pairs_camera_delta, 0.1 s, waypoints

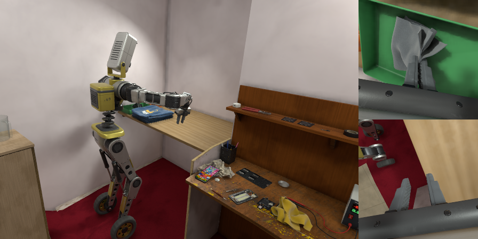R 6 18 1584, -21 84 50, 81 -14 57, 30. L -439 -164 2260, 15 84 52, -68 48 -56, 4. Base. Camera 1492, 6 -95 -32

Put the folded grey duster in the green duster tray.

R: position x=+0 y=+0 z=+0 | L: position x=-10 y=+16 z=-3 rotation rx=+1.7 ry=+1.2 rz=-1.9 grip=-4 | base forward=+0 left=+0 turn_left=+0.0
